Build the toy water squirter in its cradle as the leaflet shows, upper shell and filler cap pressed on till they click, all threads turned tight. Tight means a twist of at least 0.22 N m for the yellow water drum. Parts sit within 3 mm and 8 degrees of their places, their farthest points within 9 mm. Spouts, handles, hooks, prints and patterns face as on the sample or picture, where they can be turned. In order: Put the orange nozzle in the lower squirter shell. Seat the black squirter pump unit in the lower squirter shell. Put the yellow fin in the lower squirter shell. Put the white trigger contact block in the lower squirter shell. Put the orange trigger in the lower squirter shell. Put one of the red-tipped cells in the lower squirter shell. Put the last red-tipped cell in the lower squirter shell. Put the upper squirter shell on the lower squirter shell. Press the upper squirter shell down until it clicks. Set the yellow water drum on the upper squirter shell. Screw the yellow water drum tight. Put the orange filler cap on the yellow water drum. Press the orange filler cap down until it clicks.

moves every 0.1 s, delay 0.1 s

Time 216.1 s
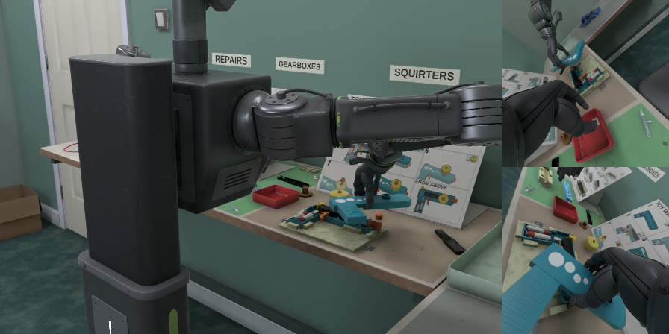C517 R561611543500600498491502600047t512509605i518568605m504569605r490569602l477564592e584542453 L497605591500600500419500559014t513479604i513442605m506464562r491467555l482467550e409537608

R482499522501532500500 L468494523500468500500
R482498522501532500500 L467494523500468501500
R482499521501531500500e497503551 L467494522500468501500
R483499519501530500500e494497552 L468494522500468500500
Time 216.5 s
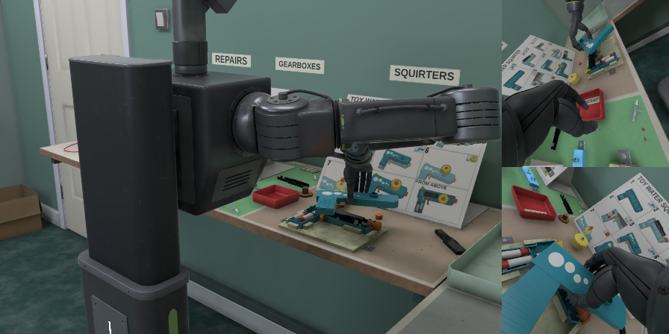C517 R554611551499600499530501595047t512509605i518568605m504569605r490569602l477564592e585545467 L486603600500600500403500523014t513479604i513442605m506464562r491467555l482467550e391543601

R485499516501526500500e492493547 L468494522500469500500
R488500512500521500500e491489540 L468494522500469500500
R492502508500514500500e492491529 L469494521500470501500
R495503505500508500500e492492522 L471494520501471501500
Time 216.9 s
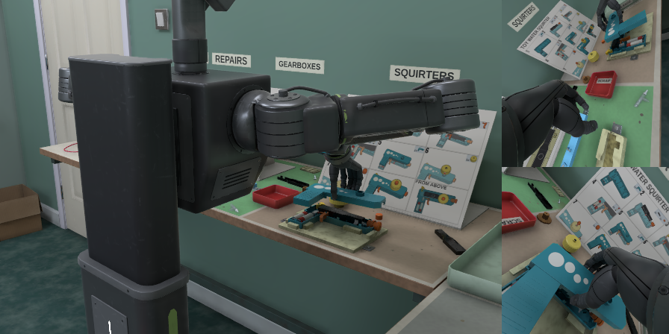C517 R549611557499600499559501581047t512509605i518568605m504569605r490569602l477564592e583543483 L474601608501600500401501485014t513479604i513442605m506464562r491467555l482467550e378549591

R497504502500504500500t502529494r500496500 L475495517501475501500
L479495514501479500500
L485496510500484500500
L489497507500489500500
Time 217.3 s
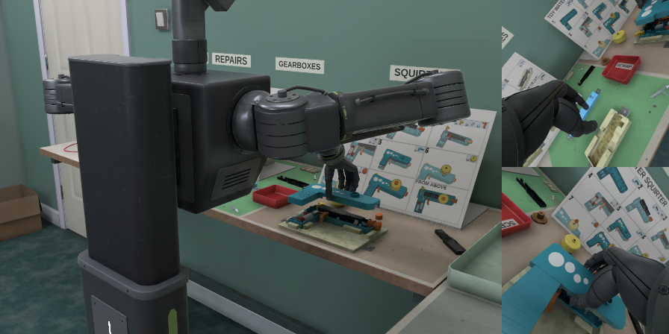C517 R548612559499600499565501576047t512509605i518568605m504569605r490569602l477564592e581541489 L464599616500600500412501452014t513479604i513442605m506464562r491467555l482467550e371555583

L494498503500494501500
hold
hold
hold
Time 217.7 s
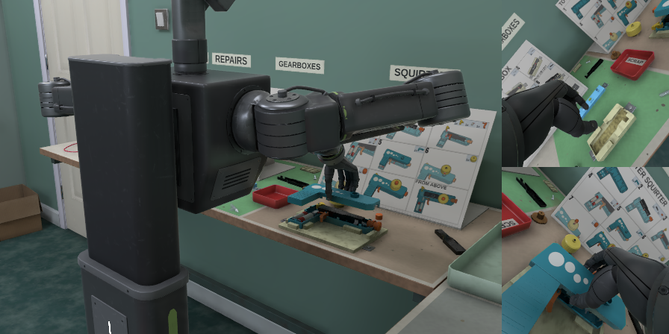C517 R548612559499600499565501576047t512509605i518568605m504568605r490569602l477564592e581541489 L462599617500600500416500445014t513479604i513442605m506464562r491467555l482467550e370555583

hold
R501499498
R502499497 L501499498
hold
L501499498
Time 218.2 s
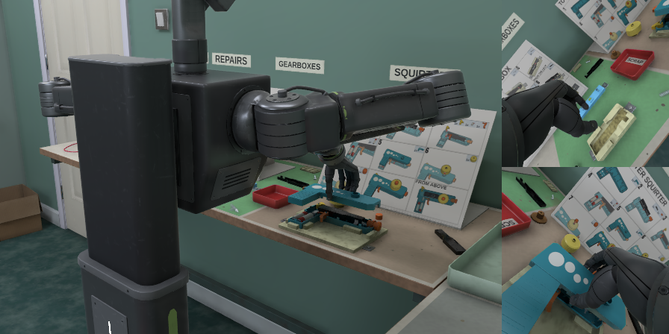C517 R548612559499600499565501576047t512509605i518568605m504568605r490569602l477564592e581541488 L462599617500600500416500445014t513479604i513442605m506464562r491467555l482467550e370555583

hold
hold
R500508499500501500500e499499504
R501515499500502500500e496498510
R502519499500502500500e497502509
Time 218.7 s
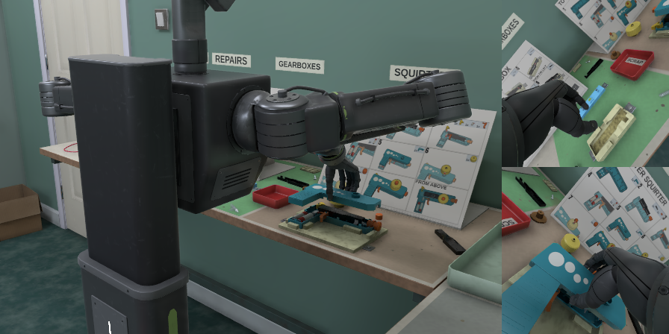C517 R548613559499600499565501576047t512509605i518568605m504568605r490569602l477564592e581541488 L462599617500600500416500445014t513479604i513442605m506464562r491467555l482467550e371555583

R502517499500502500500e498505507
R501512498
R500507498
L500499498
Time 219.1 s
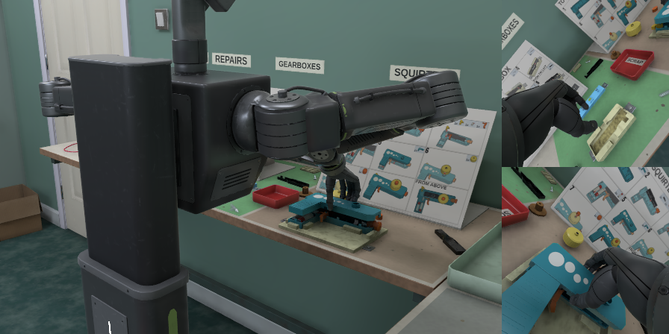C517 R549619559499600499567501574047t512509605i518568605m504568605r490569602l477564592e581542491 L462599617500600500416500445014t513479604i513442605m506464562r491467555l482467550e371555583

hold
hold
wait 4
R501502499501501500500
R501504499
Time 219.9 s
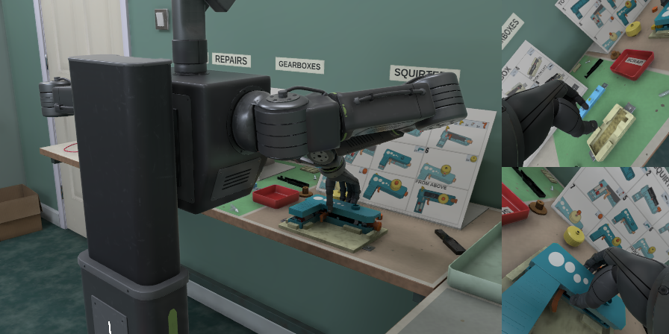C517 R549620559499600499567501574047t512509605i518568605m504568605r490569602l477564592e581543491 L462599617500600500416500445014t513479604i513442605m506464562r491467555l482467550e371555583

R501506499
R500505499
R500505499
R500504499
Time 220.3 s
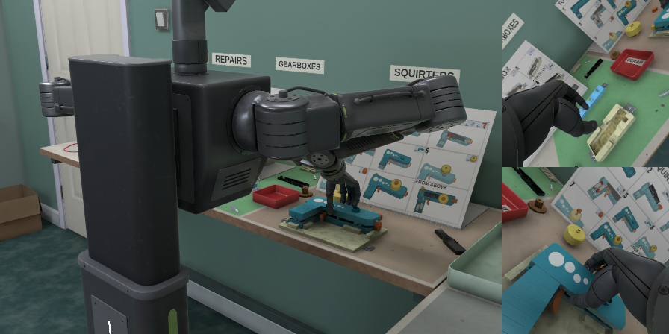C517 R549622559499600500568501574047t512509605i518568605m504568605r490569602l477564592e581545491 L462599617500600500416500445014t513479604i513442605m506464562r491467555l482467550e371555583

hold
hold
hold
hold
hold
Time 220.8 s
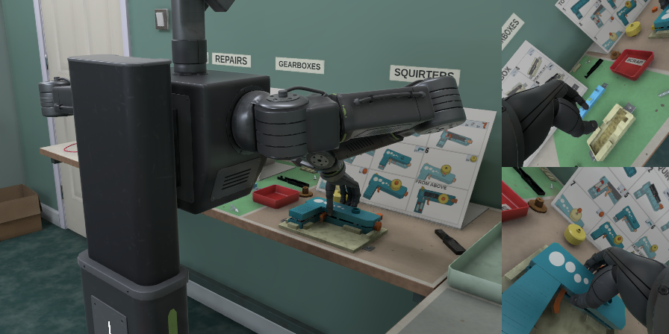C517 R549622559499600500568501574047t513509604i518568605m504569605r490569602l477564592e581545491 L462599617500600500416500445014t513479604i513442605m506464562r491467555l482467550e371555583

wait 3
R500501498t503529493
hold
hold
R501501499
R501501500
hold
R500501500
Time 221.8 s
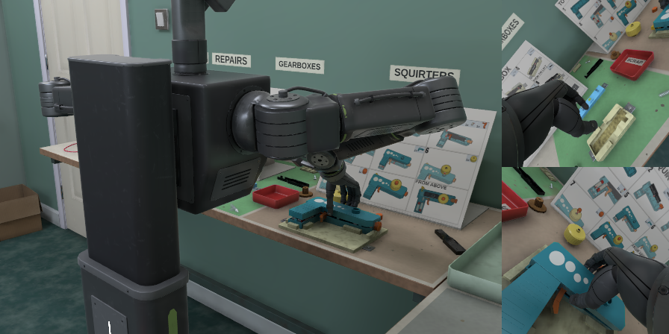C517 R549622559499600500568501574047t514509604i518568605m504568605r490569602l477564592e581545491 L462599617500600500416500445014t513479604i513442605m506464562r491467555l482467550e371555583

R499501500
R498501499
R498501498
R498501497t501529494i499485498
R498501497
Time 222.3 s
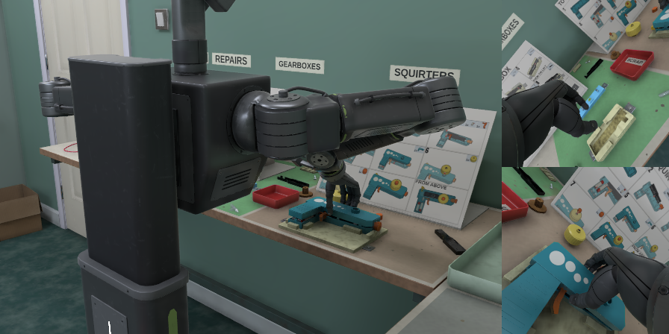C517 R549622559499600500568501574047t514509604i518569605m504569605r490569602l477564592e580545492 L462599617500600500416500445014t513479604i513442605m506464562r491467555l482467550e371555583

R499501497
R500501497
R501500497
R502500498
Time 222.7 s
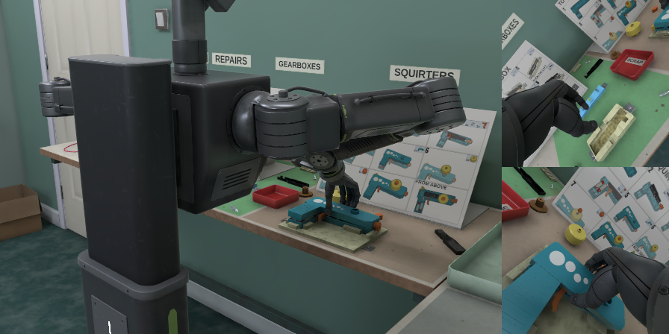C517 R548622559499600500568501574047t513509604i517568605m504568605r490569602l477564592e581545491 L462599617500600500416500445014t513479604i513442605m506464562r491467555l482467550e371555583

hold
R502499499
R502499500t500529494
hold
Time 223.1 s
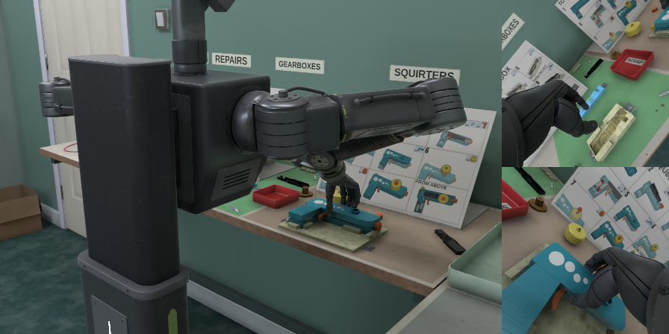C517 R549622558499600500567501574047t514509604i517568605m504568605r490568602l477564592e581545491 L462599617500600500416500445014t513479604i513442605m506464562r491467555l482467550e371555583

R501500501
R500500500
hold
hold
R500499499
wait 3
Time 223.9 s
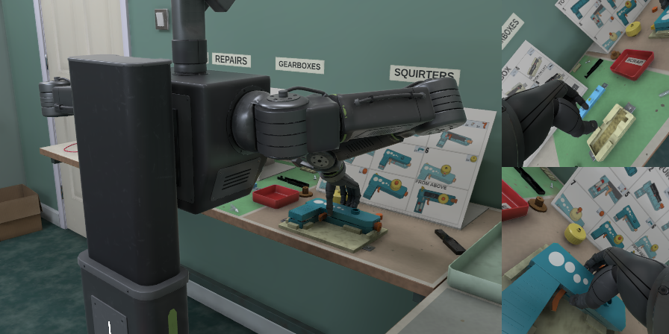C517 R549622559499600500568501574047t513508604i517568605m504568605r490568602l477564592e581545491 L462599617500600500416500445014t513479604i513442605m506464562r491467555l482467550e371555583

hold
hold
R500501499
R500502499
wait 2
Rt499530493i500487498
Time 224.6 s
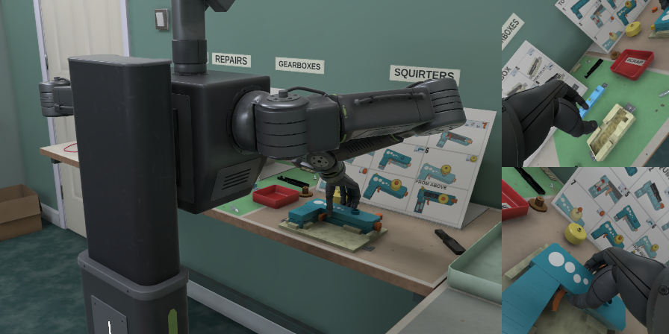C517 R549623559499600500568501574047t513508604i517568605m504568605r490568602l477564592e581546491 L462599617500600500416500445014t513479604i513442605m506464562r491467555l482467550e371555583

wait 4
Rt500515498i500493499m500495499r500498500
Rt501500500i500499500m500499500r500499500
Rt500499500i500501500m500501500r500501500l500501500
Rt500499500i500502500m500502500r500502500l500502500
Rt500499500i500503500m500503500r500503500l500503500
Rt500498500i500503500m500503500r500504500l500503500
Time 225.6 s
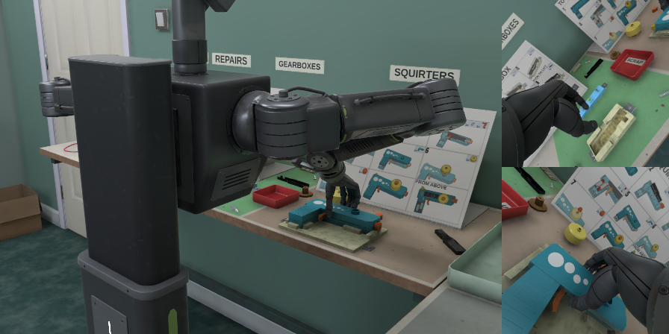C517 R549623559499600500568501574051t513505604i518569605m504569605r489569602l477565592e581546491 L462599617500600500416500445014t513479604i513442605m506464562r491467555l482467550e371555583

Rt500495500i500506500m500506500r500506500l500511500
Rt500497500i500504500m500504500
Rt500499500
Rt500501500l500501500
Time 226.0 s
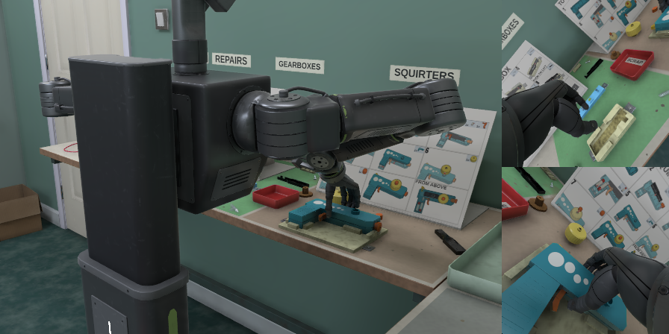C517 R549623559499600500568501574060t512502604i518575605m504575605r489575602l477576591e581546491 L462599617500600500416500445014t513479604i513442605m506464562r491467555l482467550e371555583

Rl500501500
hold
Rt500501500
hold
R500496499
R500489499e500491499
R500483499e500487498
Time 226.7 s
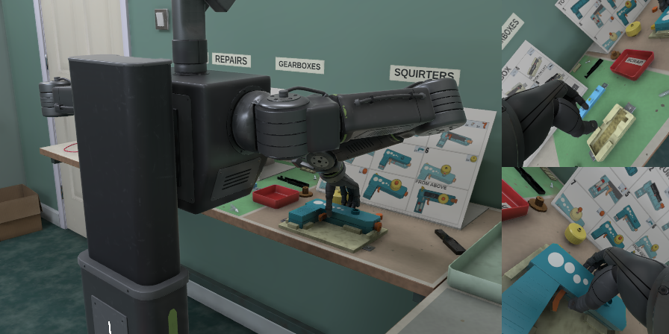C517 R549622559499600500568501574059t512503604i518575605m504575605r489576602l477577591e581546491 L462599617500600500416500445014t513479604i513442605m506464562r491467555l482467550e371555583

R500481498e500486497
R500484498
R500489499
R500494499
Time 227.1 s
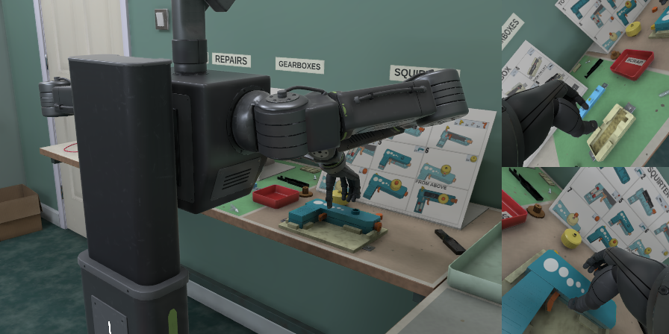C517 R549616559499600500568501574059t512503604i518575605m504575605r489576602l477577591e581541490 L462599617500600500416500445014t513479604i513442605m506464562r491467555l482467550e371555583

R500497499
hold
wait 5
Rt500507500i500494500m500494500r500495500l500495501
Rt500512500i500489500m500489500r500489500l500489501
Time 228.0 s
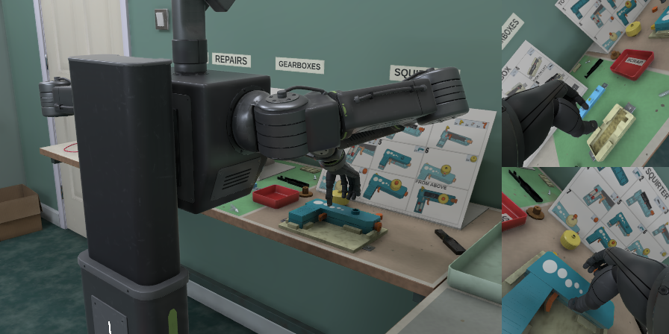C517 R549615559499600500568501574059t512503604i518575605m504575605r489576602l477577591e581540490 L462599617500600500416500445014t513479604i513442605m506464562r491467555l482467550e371555583

Rt500513500i500488500m500488500r500488500l500488500
Rt500512500i500488500m500488500r500488500l500490499
Rt500510500i500488500m500488500r500488500l500491499
Rt500509500i500489500m500489500r500489500l500490500
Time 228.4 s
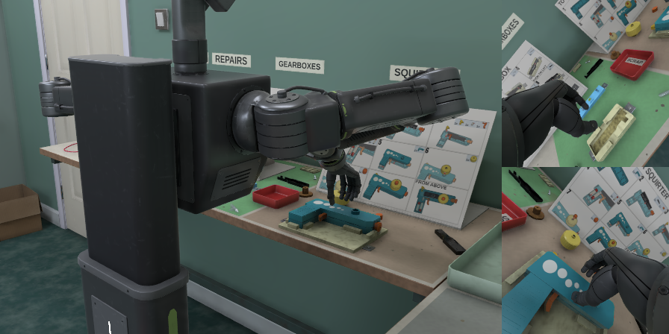C517 R549615559499600500568501574033t513516604i518562605m504562605r489563602l477564592e581540490 L462599617500600500416500445014t513479604i513442605m506464562r491467555l482467550e371555583

Rt500508500i500494500m500495500r500494500l500495500
Rt500503500i500497500m500497500r500496500l500496500
Rt500503500l500498500
Rt501507498i500494499m500496499
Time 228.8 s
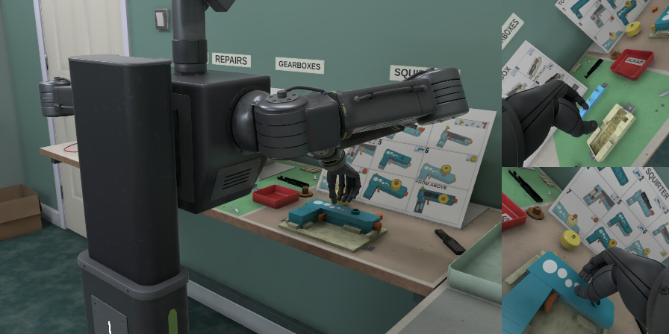C517 R549615559499600500568501574015t513525604i518552605m504553605r489553602l477555591e581540490 L462599617500600500416500445014t513479604i513442605m506464562r491467555l482467550e371555583

Rt500501500i500499500m500499500
hold
hold
hold
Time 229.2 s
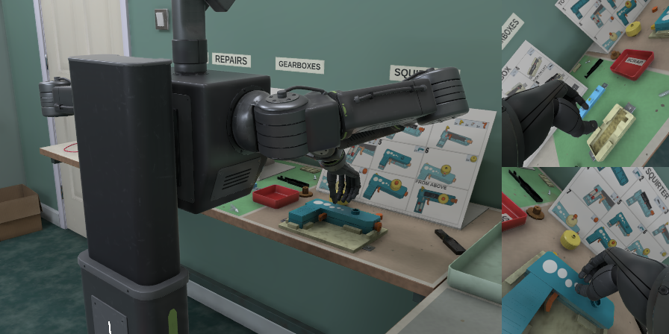C517 R549615559499600500568501574011t513527604i518551605m504551605r489552602l477554592e581540490 L462599617500600500416500445014t513479604i513442605m506464562r491467555l482467550e371555583

Ri500501500
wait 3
R499502498
R498507497501499499500
R498510497
R498510497
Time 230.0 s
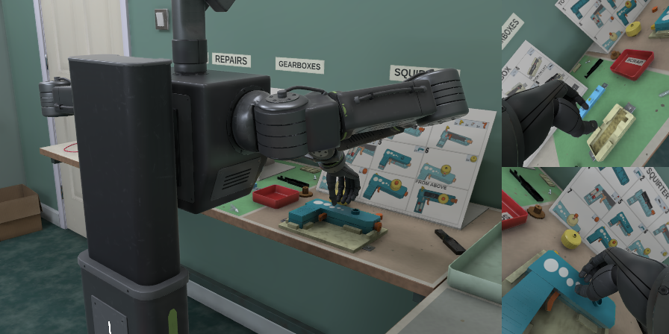C517 R548617558500600500567500574012t513527604i518552605m504551605r489552602l477554592e581541490 L462599617500600500416500445014t513479604i513442605m506464562r491467555l482467550e371555583

R499509498500500500500
R500508499
R500508499
R500511499t500501500
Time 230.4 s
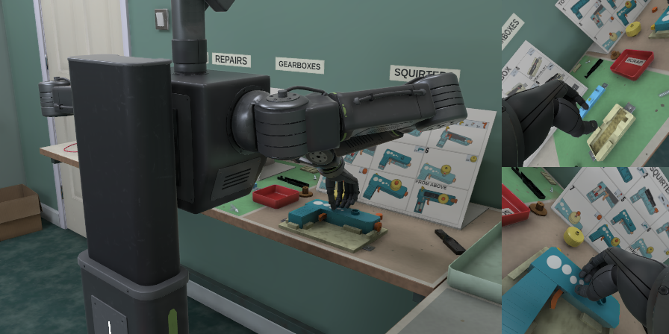C517 R548619558500600501567500574012t513526604i518551605m504551605r489552602l477554592e581543491 L462598617500600500416500445014t513479604i513442605m506464562r491467555l482467550e371555583

R500512499
hold
R501510499m499501500
R501505498
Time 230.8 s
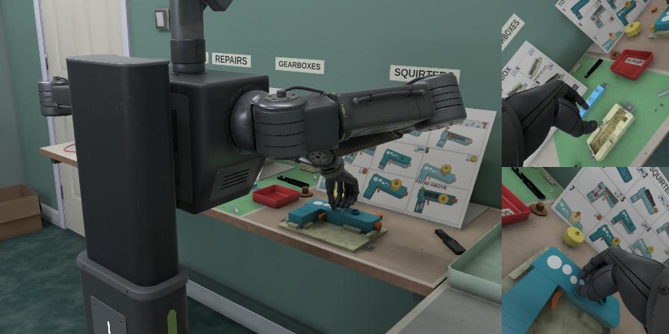C517 R548619558500600501567499574012t512527604i517552605m504551605r489552603l477554592e581544491 L462598616500600500416500445014t513479604i513442605m506464562r491467555l482467550e371555583

R501501499
R501496499e499494501
R501492499
R501488500m501500500
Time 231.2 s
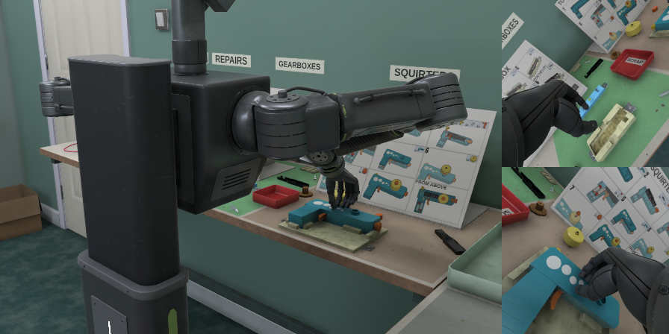C517 R548619558499600500567500574013t513527604i518552605m503552605r489552602l477554592e581543491 L462599617500600500416500445014t513479604i513442605m506464562r491467555l482467550e371555583

R501489500500500500500
R501492500
hold
R501498499
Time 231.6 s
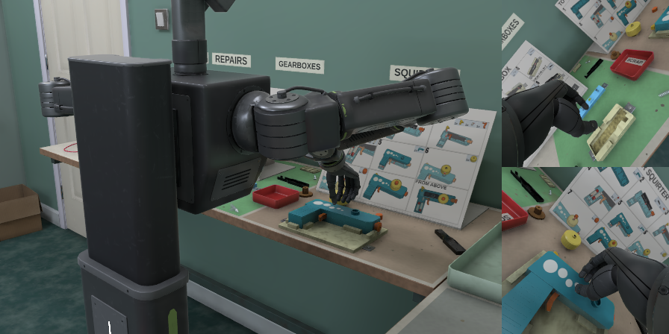C517 R549616559500600500567500574012t513527604i518552605m504552605r489552602l477554592e581541490 L462598617500600500416500445014t513479604i513442605m506464562r491467555l482467550e371555583

R501499499
hold
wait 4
R501492502t500494500i500506500m500505500r500506500l500506500
R501485505t500488500i500511500m500511500r500510500l500511500
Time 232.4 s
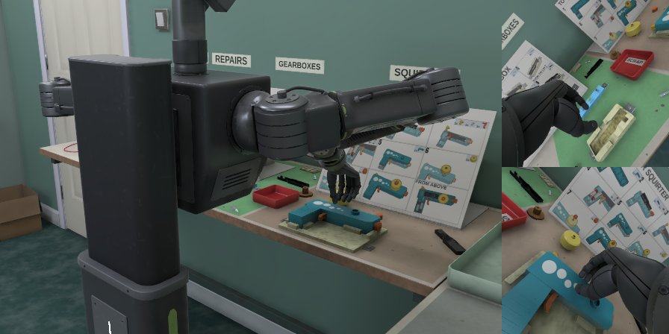C517 R549615559499600500567500574012t513527604i518552605m504552605r489552603l477554592e581540490 L462599617500600500416500445014t513479604i513442605m506464562r491467555l482467550e371555583

R502485507500494500500t500484500i500516500m500516500r500515500l500513500
R502491508500487500500t500482500i500518500m500518500r500517500l500515500
R503495512501479500500t500481500i500518500m500518500r500515500l500515499e502494492
R503498515501473500500t500485500i500514500m500514500r500515499l500512498e502494492
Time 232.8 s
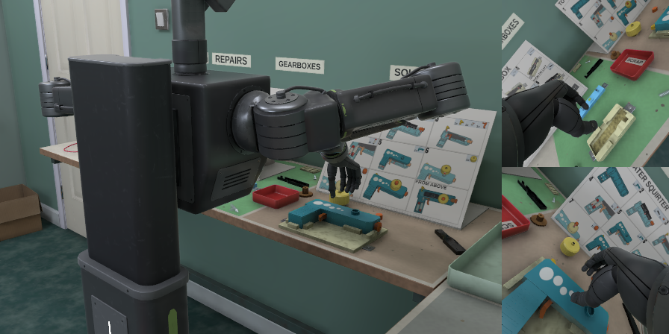C517 R550611562500600500560500580048t513510605i518570606m504570605r489570603l477571592e581538489 L462599617500600500416500445014t513479604i513442605m506464562r491467555l482467550e371555583

R504498519501469500500e501493494
R504500521500468500500l500504498e499495500
R505499523500467500500r500502500e497490504
R505500524500467500500e495491510
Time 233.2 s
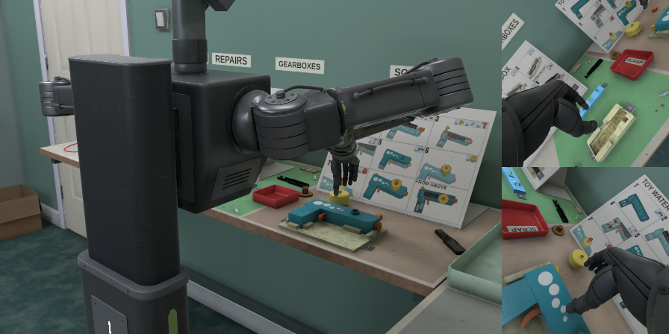C517 R551611570500600499522501598071t512497605i518581606m504581605r489582602l477579590e581535488 L462599617500600500416500445014t513479604i513442605m506464562r491467555l482467550e371555583

R505499524501467500500e495494511
R505499524501468500500e495501514
R506498525501468500500
R506499525501468500500
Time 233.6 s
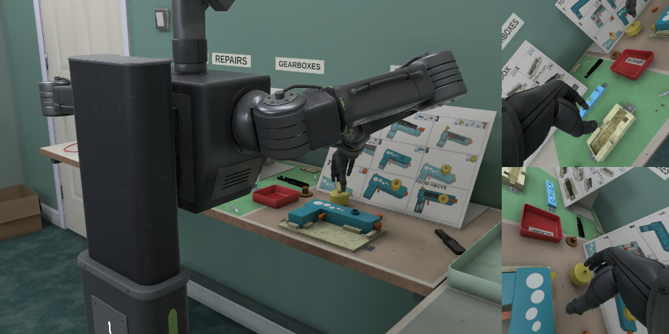C517 R553611579500600498482501598071t512497605i518581606m504581605r489582602l477579590e579534493 L462599617500600500416500445014t513479604i513442605m506464562r491467555l482467550e371555583

R505499523502468500500
R503500519502469500500
R502501515502473500500
R501502511501479500500
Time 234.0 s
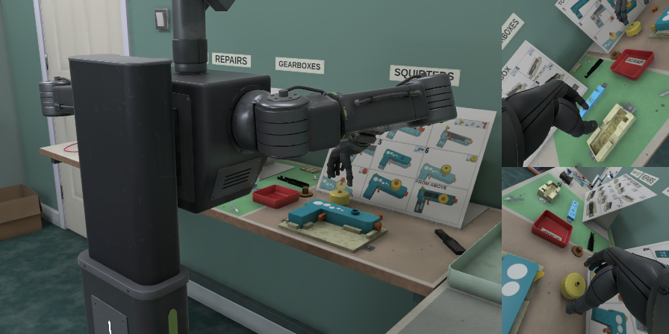C517 R554611586500600500451501587071t512497605i518581606m504581605r489582602l477579590e578544496 L462599617500600500416500445014t513479604i513442605m506464562r491467555l482467550e371555583

R501506507501487500500
R501510505
R501510502
R500507501
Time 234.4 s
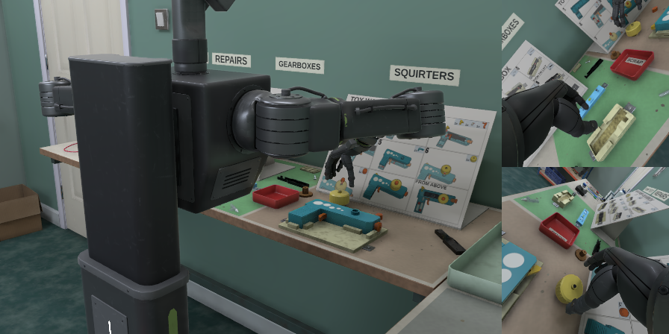C517 R555614589500600500438500579071t512497605i518581606m504581605r489582602l477579590e577551500 L462599617500600500416500445014t513479604i513442605m506464562r491467555l482467550e371555583

R500503500
hold
hold
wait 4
R500506498499500500500
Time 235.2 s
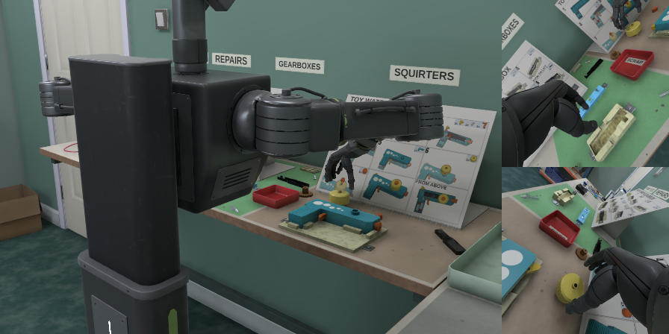C517 R555615590500600501438500579071t512497605i518581606m504581605r489582602l477579590e576552501 L462599617500600500416500445014t513479604i513442605m506464562r491467555l482467550e371555583

R500514498e497505505
R500521498
R500523499
R500520499
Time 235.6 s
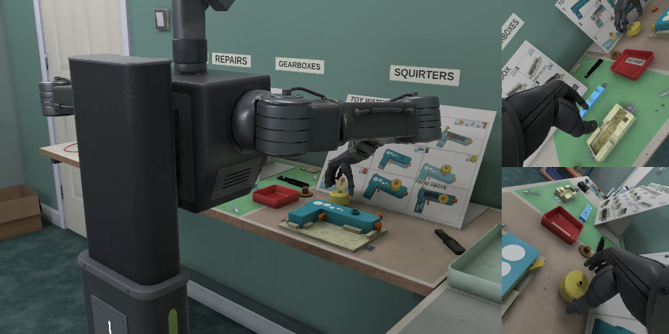C517 R555620590500600499438501579071t512497605i518581606m504581605r489582602l477579590e575554502 L462599617500600500416500445014t513479604i513442605m506464562r491467555l482467550e371555583

R500515498
R500508498
R500504498
R500501499
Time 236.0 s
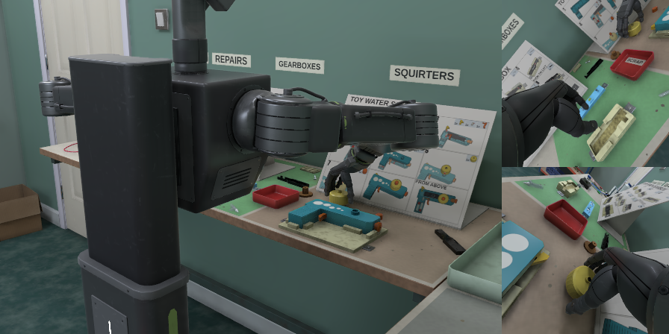C517 R555625590500600499438501579071t512497605i518581606m504581605r489582602l477579590e575558503 L462599617500600500416500445014t513479604i513442605m506464562r491467555l482467550e371555583

hold
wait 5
Rt500505500i500496500m500495500r500494500l499493501
Rt500511500i500490500m500489500r500489500l499488501
Rt500511500i500490500m500488500r500488500l500488501
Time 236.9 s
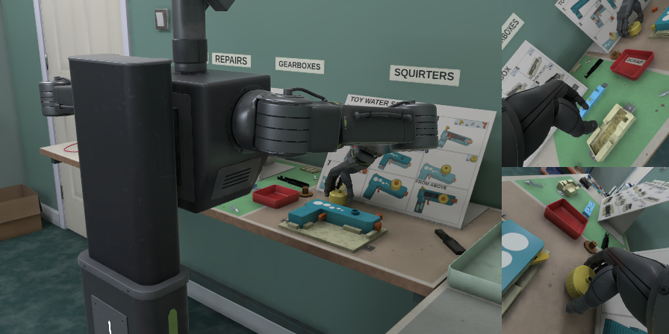C517 R555626590500600500438501579067t513500605i518579606m504579605r489579602l477574592e575558503 L462599617500600500416500445014t513479604i513442605m506464562r491467555l482467550e371555583

Rt500510500i500490500m500488500r500488500l500492499
Rt500510500i500490500m500489500r500490500l500499499
Rt500503500i500500499m500499500r500497500l500503500
Rt501513499i500498500m500499499
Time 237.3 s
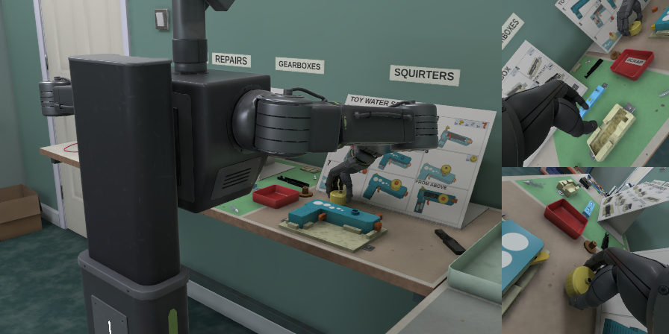C517 R555626590500600500438500579049t513507605i518568606m504568606r489564602l477566592e575558503 L462599617500600500416500445014t513479604i513442605m506464562r491467555l482467550e371555583

Rt501524496i500494499m500497498
Rt501524496i499490499m500494498
Rt501523495i499485498m500488498r500499500l500499500
Ri499483498m500487498r500496500l500496500
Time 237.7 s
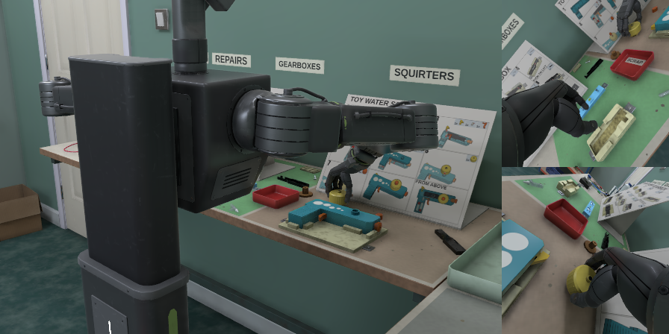C517 R555626590500600500438501579047t513511604i518571605m503571605r489566602l477568592e575558503 L462599617500600500416500445014t513479604i513442605m506464562r491467555l482467550e371555583

Ri500484498
Rt501524495
hold
R500494499
R500486499
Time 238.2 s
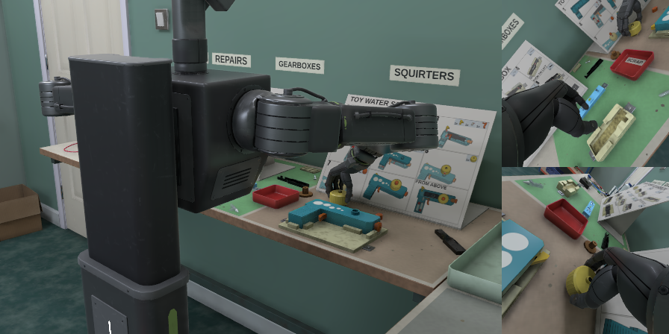C517 R555626590500600499438501579047t513510604i518569605m503569605r489564602l477564592e575558503 L462599617500600500416500445014t513479604i513442605m506464562r491467555l482467550e371555583

R500473499
R499461498e504477497
R500456494500497500500e505474494
R501459487500492500500
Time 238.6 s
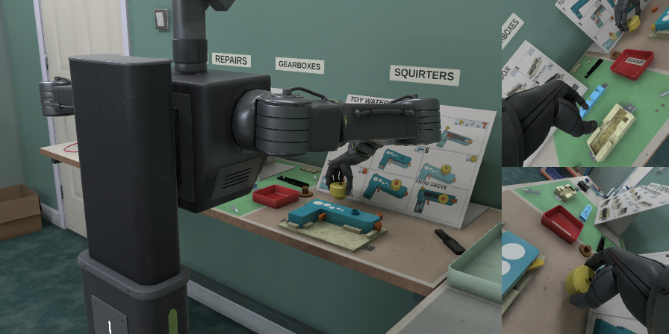C517 R555618590500600500438500579047t513510604i518569605m503569605r489564602l477564592e576554502 L462599617500600500416500445014t513479604i513442605m506464562r491467555l482467550e371555583

R502470479500485500500
R502483471500477501500
R503492466500470501500
R503497462500467501500
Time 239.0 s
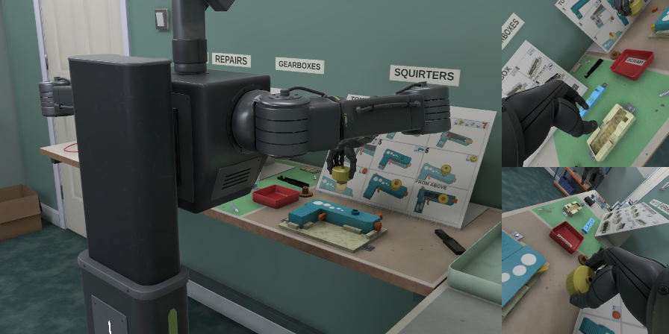C517 R555606584501600500427500568047t513510604i518569605m503569605r489564602l477564592e578548497 L462599617500600500416500445014t513479604i513442605m506464562r491467555l482467550e371555583

R503499460500466500500e505506488
R503500459500466500500e504503491
R503500459499465500500e503498492
R503500459499465500500e503491494
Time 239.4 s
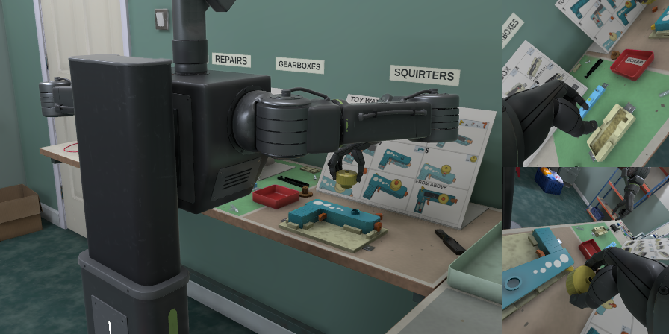C517 R557605569501600501404500529047t513510604i518569605m503569605r489564602l477564592e581550491 L462598617500600500416500445014t513479604i513442605m506464562r491467555l482467550e371554583

R503501460499466500500e501486494
R503500461500467501500e501480496
R502501466500470501500t500525495i499487498m501490498r501497499e499476500
R502503473499475500500e496474506
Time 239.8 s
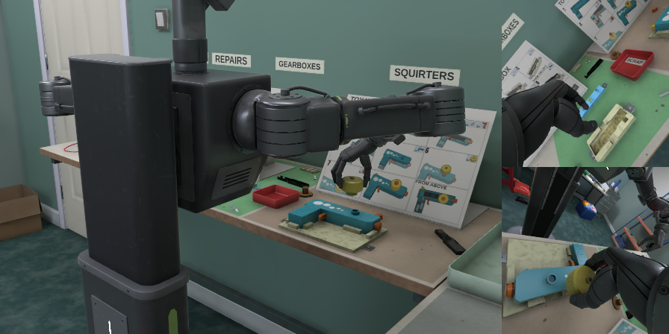C517 R558606557500600501400501493047t513510604i518569605m503569605r489564602l477564592e581546489 L462599617500600500416500445014t513479604i513442605m506464562r491467555l482467550e371555583

R501506482499483500500e496482507
R501510488499491500500e497491505
R501511492e500502501
R501509495500499500500r500498500e500503501
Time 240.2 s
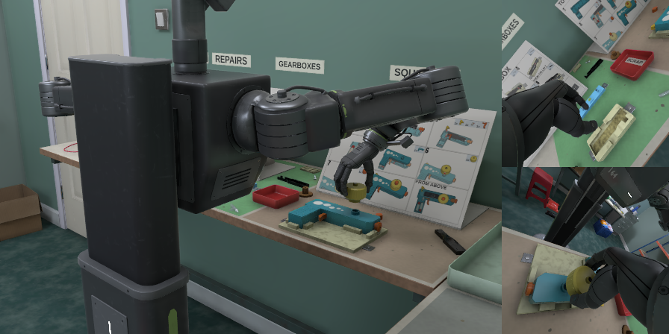C517 R558608550500600500405500469047t513510604i518569605m504569605r490563602l477564592e581540490 L462599617500600500416500445014t513479604i513442605m506464562r491467555l482467550e371555583

R500505496
hold
hold
R500500499
